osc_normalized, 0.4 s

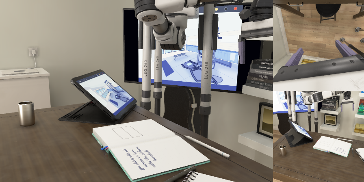R 556 340 225, 17 5 -98, -46 -88 -13, 110. Camera 1479 211 308, -93 -29 -21, -30 96 0

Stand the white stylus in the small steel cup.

[0.452, -0.069, -0.256, 0.155, -0.203, 0.271, -1.00]
